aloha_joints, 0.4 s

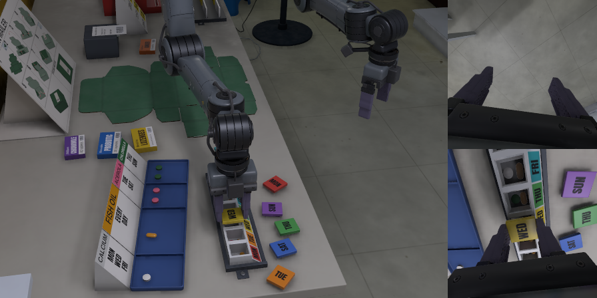R joints 6 5 31 88 13 -96 -1, 400 -493 857, 0 0 -100, 69 73 0, 45. L joints 22 -10 -35 78 22 -102 14, 493 -17 929, 0 0 -100, 0 100 0, 94. Torso joints 549. Base. Camera 925 -1210 1669, -49 64 -59, 80 61 0
[0.388, -0.178, -0.602, 1.353, 0.380, -1.786, 0.248, 1.00, 0.101, 0.088, 0.536, 1.540, 0.235, -1.676, -0.018, 0.48, 0.549, 0.000, 0.000, 0.000]

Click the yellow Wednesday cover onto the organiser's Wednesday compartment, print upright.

[0.388, -0.178, -0.602, 1.353, 0.380, -1.786, 0.248, 1.00, 0.103, 0.085, 0.539, 1.524, 0.233, -1.660, -0.019, 0.39, 0.549, 0.000, 0.000, 0.000]
